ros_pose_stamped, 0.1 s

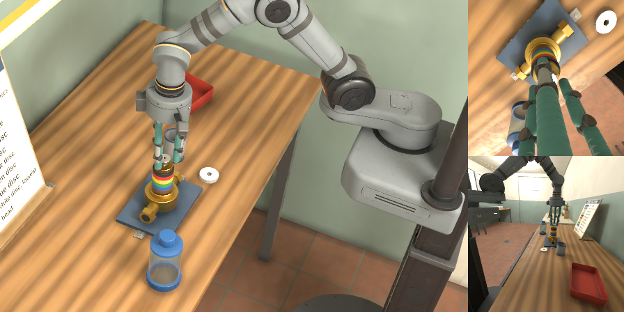R 554 241 165, 0 0 -100, -3 -100 0, 39. Camera 17 1475 1394, 21 -71 -67, -92 -38 12
pose: {position: {x: 0.5538, y: 0.2410, z: 0.1647}, orientation: {x: -1.000, y: 0.013, z: 0.000, w: 0.002}}
gripper: {position: 0.0394}

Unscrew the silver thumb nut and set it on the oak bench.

pose: {position: {x: 0.5535, y: 0.2411, z: 0.1647}, orientation: {x: -0.966, y: 0.259, z: 0.000, w: 0.002}}
